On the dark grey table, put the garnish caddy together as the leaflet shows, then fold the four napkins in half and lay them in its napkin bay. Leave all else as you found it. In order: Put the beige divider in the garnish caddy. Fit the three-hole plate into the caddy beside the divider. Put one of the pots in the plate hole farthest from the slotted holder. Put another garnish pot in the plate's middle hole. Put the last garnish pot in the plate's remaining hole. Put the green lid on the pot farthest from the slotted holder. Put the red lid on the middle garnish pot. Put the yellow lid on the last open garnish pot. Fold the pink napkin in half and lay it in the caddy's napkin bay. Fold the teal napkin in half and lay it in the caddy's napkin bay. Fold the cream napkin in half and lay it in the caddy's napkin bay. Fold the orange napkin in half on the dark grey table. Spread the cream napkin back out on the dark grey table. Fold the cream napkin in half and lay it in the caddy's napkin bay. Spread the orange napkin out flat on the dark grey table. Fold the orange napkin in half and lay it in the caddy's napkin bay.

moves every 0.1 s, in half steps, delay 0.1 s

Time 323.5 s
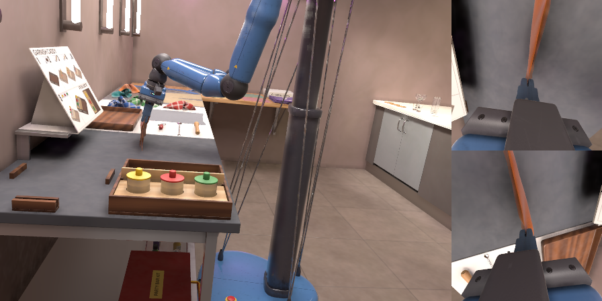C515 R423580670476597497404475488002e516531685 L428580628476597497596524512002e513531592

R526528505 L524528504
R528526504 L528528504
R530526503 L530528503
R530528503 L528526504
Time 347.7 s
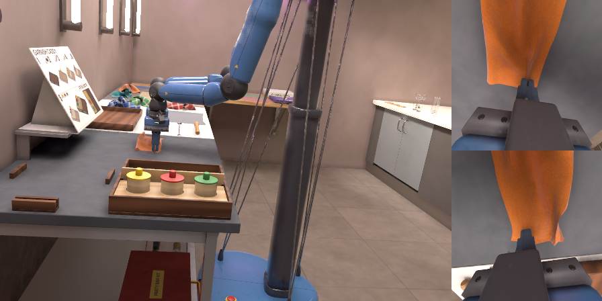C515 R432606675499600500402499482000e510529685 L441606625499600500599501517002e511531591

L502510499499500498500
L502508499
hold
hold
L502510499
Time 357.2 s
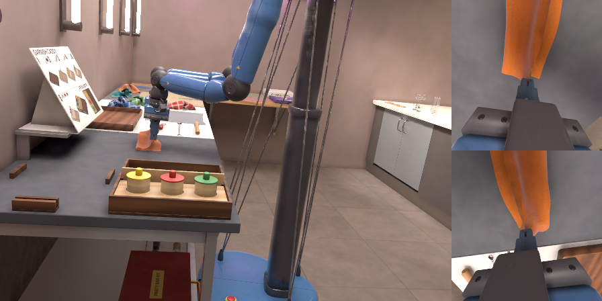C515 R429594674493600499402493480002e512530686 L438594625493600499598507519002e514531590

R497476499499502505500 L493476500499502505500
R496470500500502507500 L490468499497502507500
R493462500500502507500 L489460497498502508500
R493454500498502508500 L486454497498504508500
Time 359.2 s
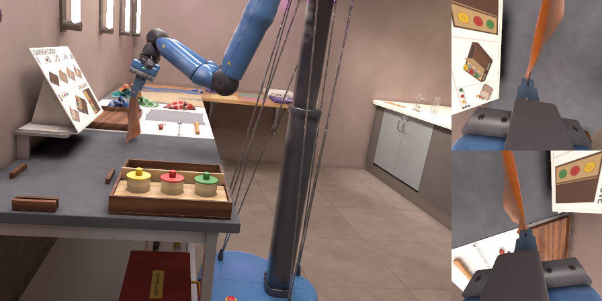C515 R410552672466594496407466489002e503526684 L416553622467594496594534511002e502528595

R493494500 L493494500
R493494500 L495496499
hold
hold
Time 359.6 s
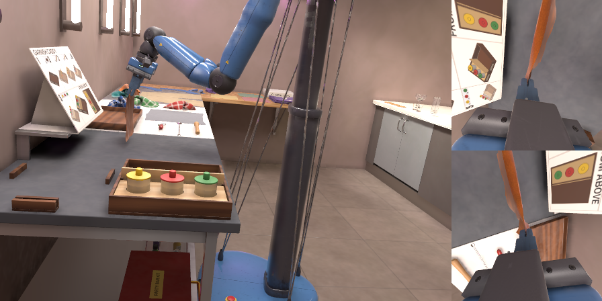C515 R408551672466594496407466489002e502526684 L414552622466594496594534511002e501527595

hold
L500498500
hold
hold
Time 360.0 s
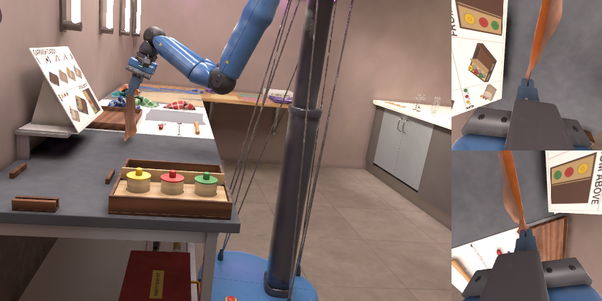C515 R408551672466594496407466489002e502526684 L414552622466594496593534511002e501527595

R503498501
hold
hold
hold
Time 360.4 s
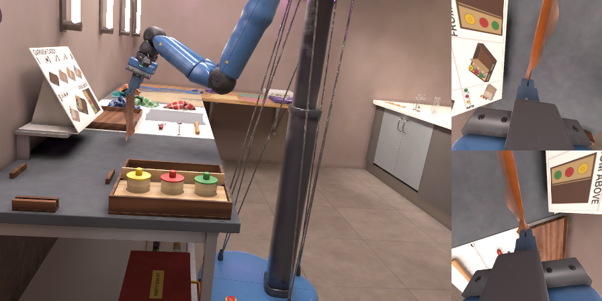C515 R408551672466594496407466489002e502526684 L414552622466594496593534511002e501527595

hold
hold
hold
hold
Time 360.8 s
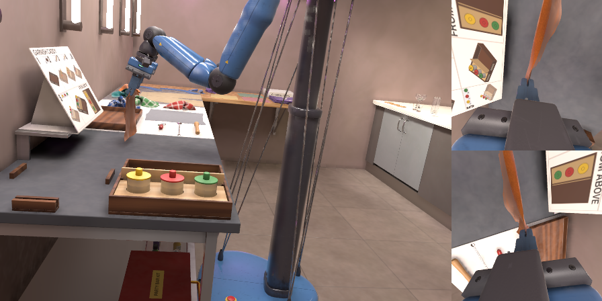C515 R408551672466594496407466489002e502526684 L414552622466594496593534511002e501527595

hold
hold
hold
hold
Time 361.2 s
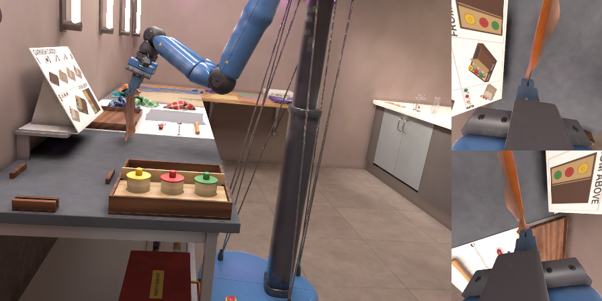C515 R408551672466594496407466489002e502526684 L414552622466594496593534511002e501527595

hold
hold
hold
hold
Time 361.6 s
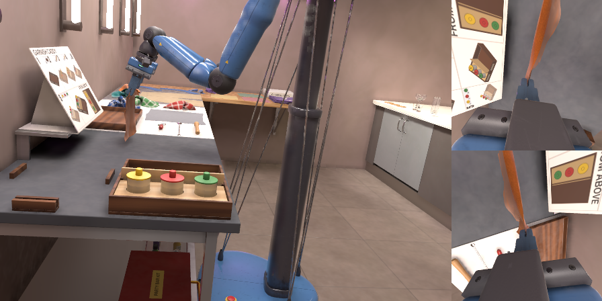C515 R408551672466594496407466489002e502526684 L414552622466594496593534511002e501527595

R503508501502500499500 L502508499
R504518500501500497500 L504518500501500497500
R505528501500500493500 L505528501500500493500
R508534502501500490500 L508534502501500490500
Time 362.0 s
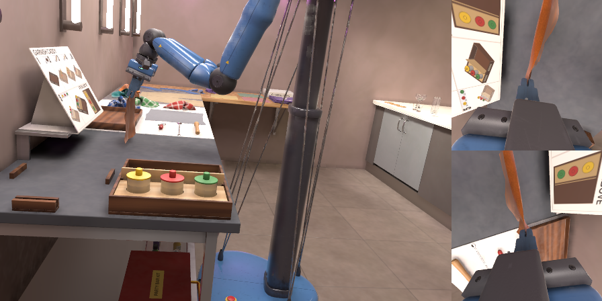C515 R409555672469595497406468489002e502526684 L415555622469595496594531511002e501527595

R517540501501500490500 L517540501501500490500
R527544502501500490500 L527544502501502490500
R535540504501500490500 L535540504501502490500
R538536505501500490500 L540538504501500490500
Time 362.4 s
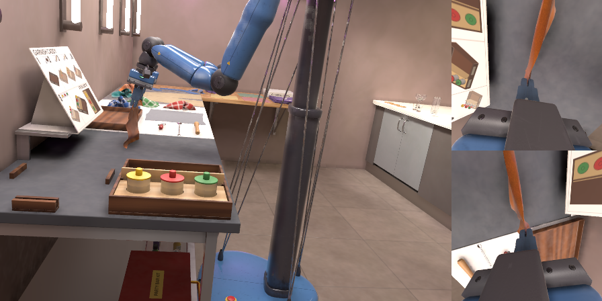C515 R414564673476597497404476489002e505527685 L420565623477597497597524510002e504528594

R541536506501500490500 L540538504501500490500
R541538506501500490500 L540538504503500489500
R538538505501500490500 L540536504503500489500
R538536505503500489500 L541536506501500490500
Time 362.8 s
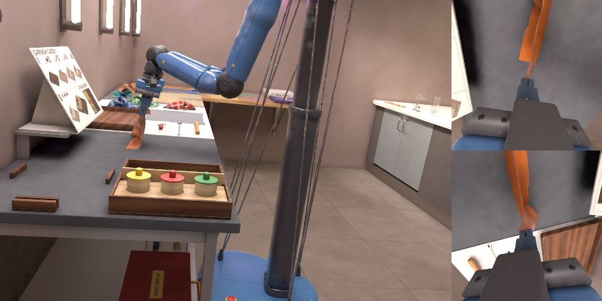C515 R423573674484599498402484489002e511529685 L429573624484599498598516511002e509530592

R540536504503500489500 L541538506501500490500
R541536506501500490500 L540536504501500490500
R541538506501500490500 L540536504501500490500
R541536506501500490500 L540536504501500490500
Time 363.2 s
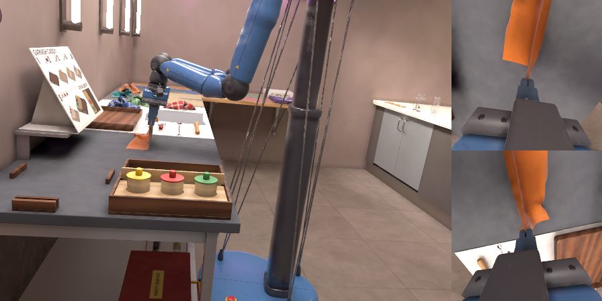C515 R432581675492600499401492488002e516531686 L438582625492600499599508511002e514531590

R541534506503500489500 L540536504501500490500
R538534505503500489500 L541534506502500487500
R541534506502500487500 L543532504502500485500
R543532504501500486500 L543530504502500485500
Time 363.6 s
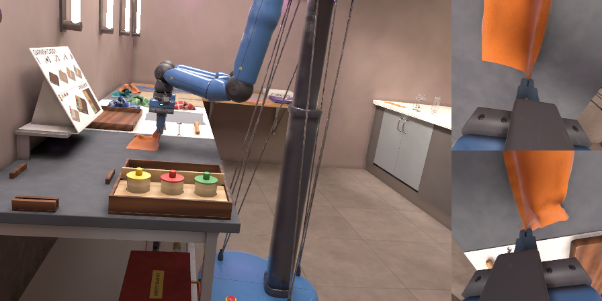C515 R441589676501600500401501488002e520532687 L447589626501600500599499511002e517532589

R538524505502500485500 L540526504502500487500
R534520505503500486500 L533520504502500487500
R525514503501500490500 L525514503501500490500
R518508503500500493500 L517508501500500493500
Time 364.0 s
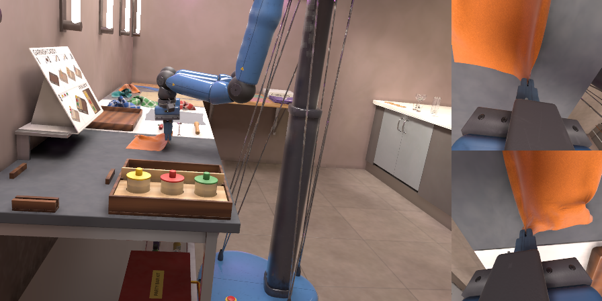C515 R449594677510599502401510488002e522532687 L454594627510599501599489511002e518532589

R513506502501500495500 L513506502501500495500
R510506501500500496500 L510506501500500496500
hold
hold
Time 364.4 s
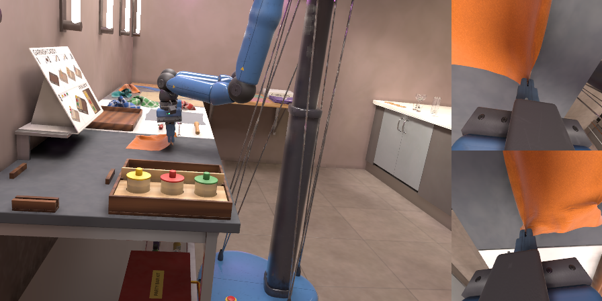C515 R451595677514599501402514488002e522532687 L456595627514599501598486511002e519532589

hold
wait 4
R505500501502500499500 L507500500501500497500
R513500502501500497500 L517500501
R524500502500500496500 L524500502501500497500
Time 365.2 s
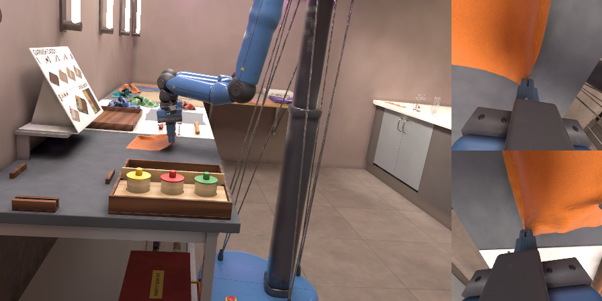C515 R452595677514599502402514488002e523532687 L458595627515599501598485511002e519532588

R533502504501500495500 L532502502501500495500
R541502506503500493500 L538502505500500493500
R544502506500500493500 L543502504500500493500
R544504506500500493500 L543502504500500493500
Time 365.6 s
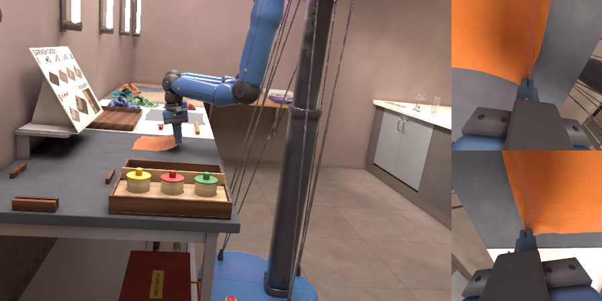C515 R460596678519598502402519488002e528533688 L466596628519598502598481511002e523533586

R541504506501502495500 L543504504500500493500
R538504505501500495500 L540504504501500495500
R535502504 L534502505
R527502502501500497500 L525502503501500497500
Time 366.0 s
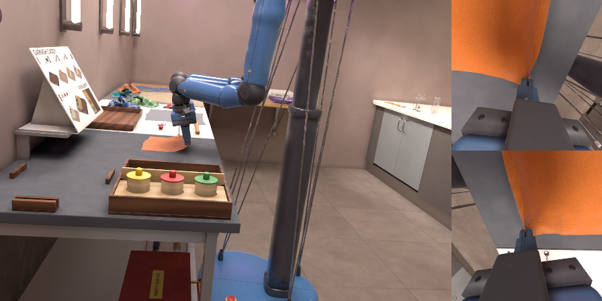C515 R469596679522597503403522489002e535534689 L475597629523597502597477511002e528533584

R518502503 L519502500
R513502502501500497500 L514500501
R510500501 L511500503
R505500501 L505500501499500498500
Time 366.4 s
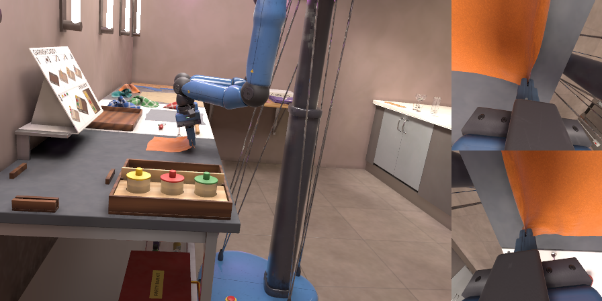C515 R472597680524597503404524489002e537534689 L478597629523597503597476511002e530534583

hold
hold
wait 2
R500502500 L500504500
R500508500 L500508500
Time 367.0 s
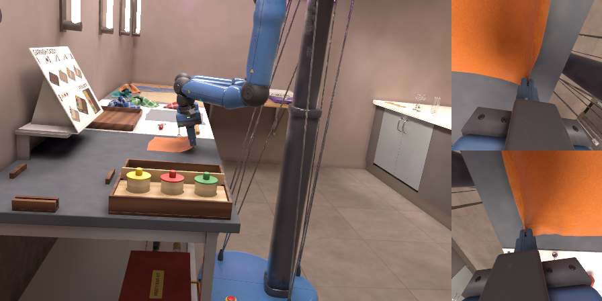C515 R472597680524597503404524489002e537534689 L478597629524597502596476511002e530534583

R500512500 L499512498
R498516501499500503500 L499516498501500502500
R496520500498500508500 L496520500500500507500
R493520500498500515500 L493520500498500515500
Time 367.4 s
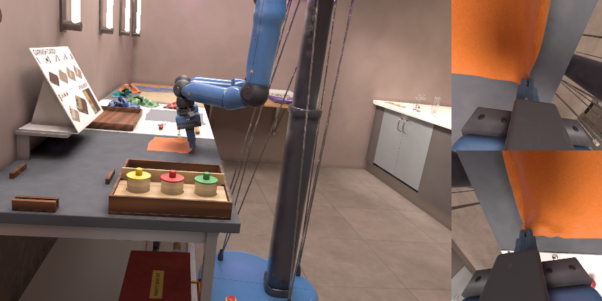C515 R472600680522597503403522489002e538534689 L478600629523597503597477511002e530534583

R493516500498500520500 L492516498498500520500
R495512499497500523500 L495512499497500523500
R497508499497500523500 L499510498497500523500
R497506499497500523500 L501512497497500523500
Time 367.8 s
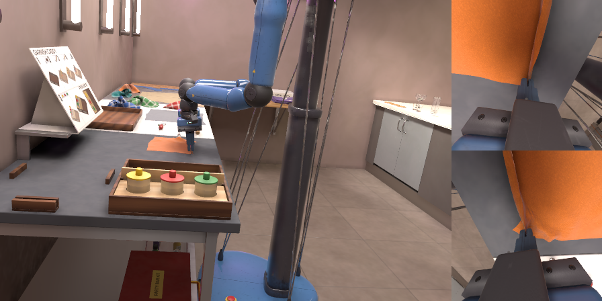C515 R471604680507600501401507489002e546533690 L476603629508600501599492511002e534533579

R497506499496500521500 L501512497496500521500
R497504499498500520500 L503514498497500518500
R497506499499500517500 L506512499498500513500
R497506499498500513500 L503510498498500508500
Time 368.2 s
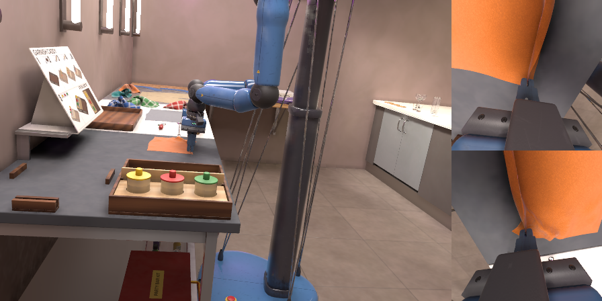C515 R470604679492600500401492489002e554532691 L476604629492600499599508511002e538533575

R497506499498500508500 L499504498498500508500
R496506500499500505500 L499502498499500505500
R496506500 L500500500499500503500
hold
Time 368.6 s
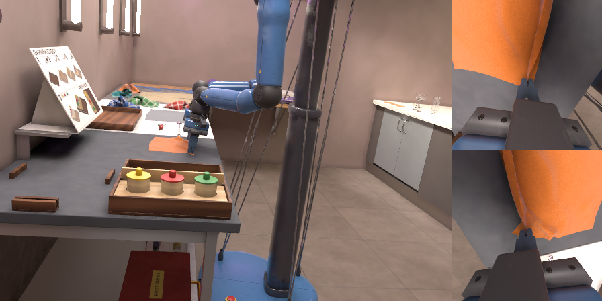C515 R470604679486599499402486489002e556532692 L476605629486599499598514511002e539533574

L499502498
hold
R497506499498500501514 L497500499500500500514
R497502499 L499494498
R497498499 L499486498
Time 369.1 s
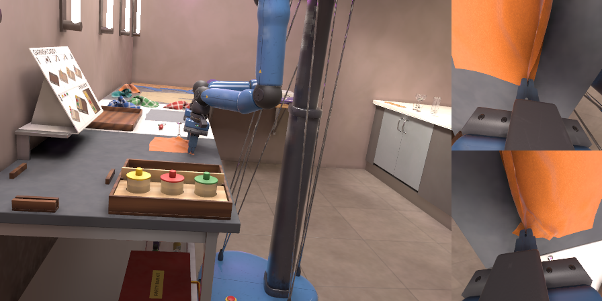C515 R471604679486599498402486489002e556532692 L476605629486599499598514511002e539533574

hold
hold
hold
R502498499
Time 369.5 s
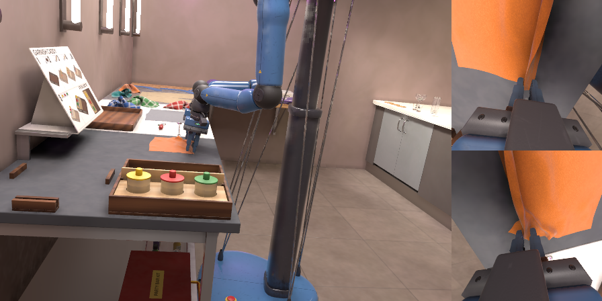C515 R470604679486599498402486489016e556532692 L476603629486599499598514511016e540533574

R502494499501500497500 L501494502501500497500
R503490501501500495500 L501488502500500493500
R503484501502500492500 L503484501501500490500
R503480501502500487500 L503480501502500487500
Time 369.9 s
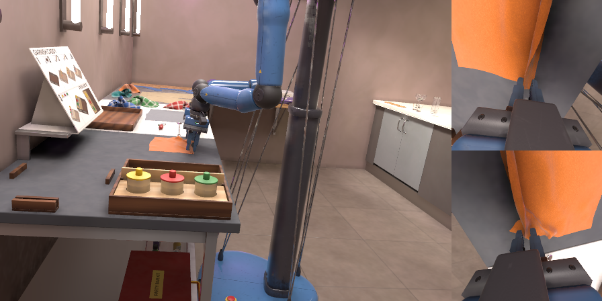C515 R471602679489599499401489489016e555532691 L476602629490599499599511511016e539533575

R503480501502500487500 L503480501502500487500
R503482501502500487500 L503482501501500490500
R503486501501500490500 L503486501500500493500
R503490501 L503492501500500493500
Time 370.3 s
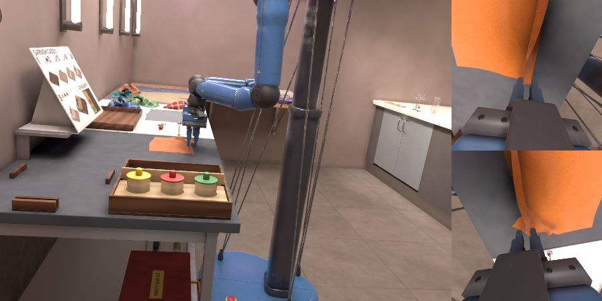C515 R471598679498600500401498489016e551533691 L477597629498600500599502511016e537533576

R502496499501500497500 L502496499
hold
hold
hold
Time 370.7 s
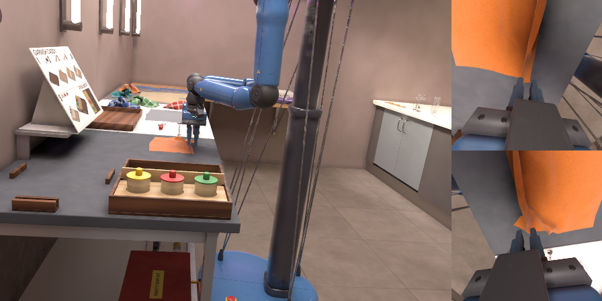C515 R471597679500600500401500489016e550533691 L477597629500600500599500511016e537533577

R504502500501500497494 L503502501501500497494
R508504498500500493500 L504504502500500493500
R510506496501500490494 L504506502501500490494
R511508495502500487500 L504508502501500490500
R514508496502500487500 L505508501502500487500
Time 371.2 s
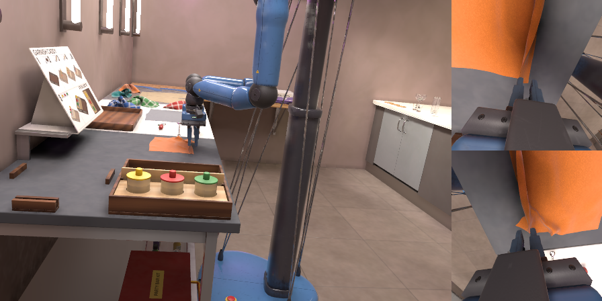C515 R473598679506600501401506489010e548533691 L478598629506600501599494511013e535533579

R516508495502500487497 L505508501502500487497
R516508495502500487500 L508508502502500487500
R513506494500500488497 L508506502502500487497
R511506495501500490497 L505506501501500490497
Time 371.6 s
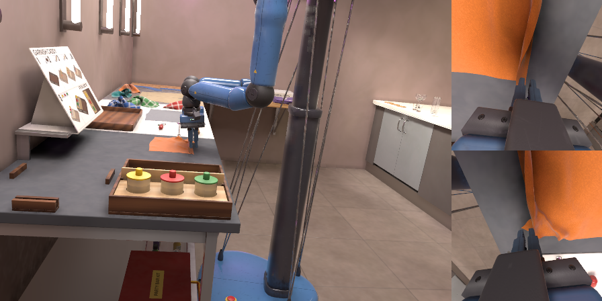C515 R476600678515599502402515489010e545533690 L479600630516599502598484511004e533534581

R508506498502500492500 L503506501500500493500
R504502500501500495497
L501500502501500497500
hold
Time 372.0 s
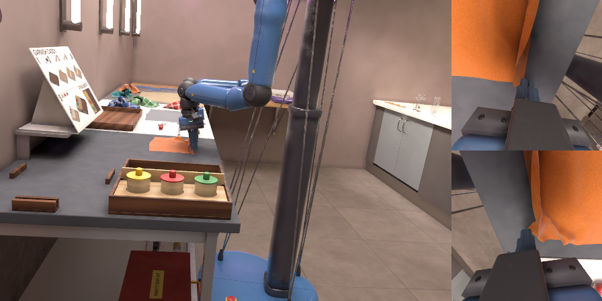C515 R478601677520598503403521489000e544533690 L480601630520598502597479511000e531534582

hold
hold
hold
R500506500 L499504498
R500512500 L499510498
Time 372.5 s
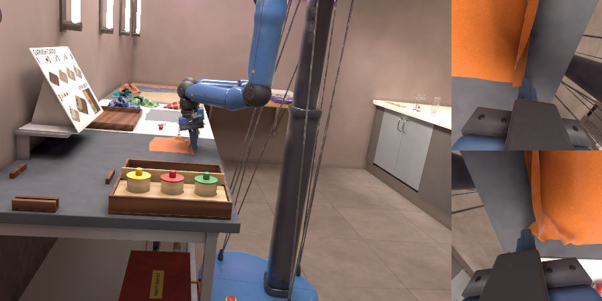C515 R478601677520598503403521489000e544533690 L480601630521598502597479511000e531534582

R499514498 L497514499
R499512498 L496514498
R497512499 L496514498
R498512501 L497512499
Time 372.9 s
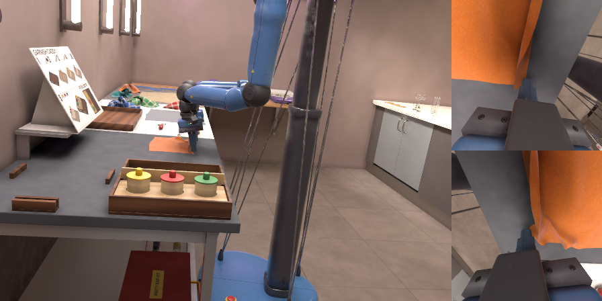C515 R478604677521598503403521489000e543533690 L479604630521598502597479511000e531534582

R500506500
L500502500
hold
hold
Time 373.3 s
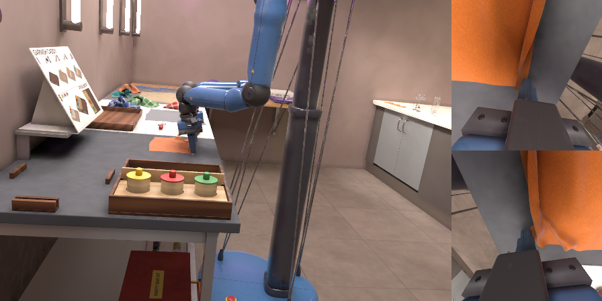C515 R477605677520598503403520489000e543533690 L479605630521598502597479511000e530534582

hold
L500504500
hold
L500506500
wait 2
R503504501500498500500 L503506501
R505504504500494500500 L507506500
R509504506499492498500 L511504503
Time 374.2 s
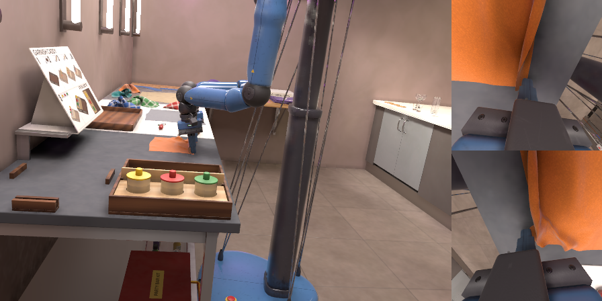C515 R477605677520598503403520488000e543533690 L479605630521598502597479511000e531534582

R512504509499492498500 L515504502
R516502511500490500500 L518504503
R519502512502488499500 L520504502
R519502512502488499500 L523502503
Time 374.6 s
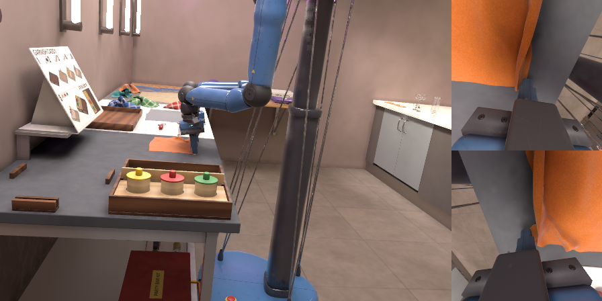C515 R479605679519598504404520481000e546533690 L482605630521598502597479511000e532534581

R519502512501488497500 L521502504
R517502513499486498500 L520502502
R516502511500486500500 L522502501
R517502513502486499500 L523502503
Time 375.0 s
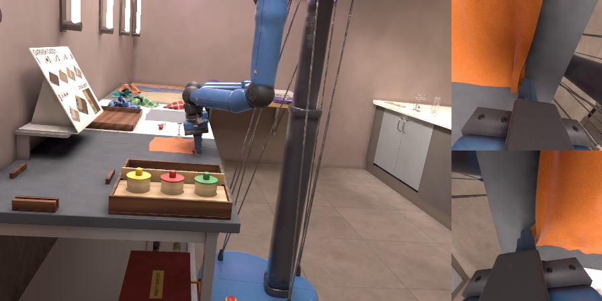C515 R483605681519598506406520471000e549533691 L486605631520598502597479511000e535534579

R519502512502486499500 L523502503
R519502512500488500500 L523502503
R516502511500488500500 L520502502
R516502511502488499500 L518502503
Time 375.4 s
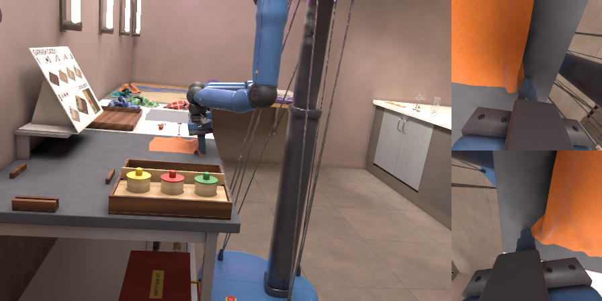C515 R486605683518598508410520462000e553532691 L490605631520598502597479511000e537533577

R515502509502488499500 L518502503
R512504509499490498500 L517502501
R512502509499492498500 L514504501
R511502507502494499500 L510504501
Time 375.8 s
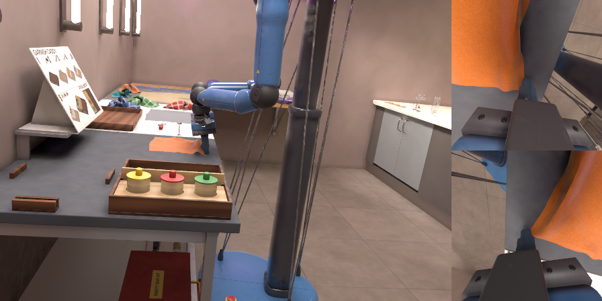C515 R488605685518598509413520455000e555532692 L493605632520598502597479511000e538533576

hold
L507504500
hold
hold
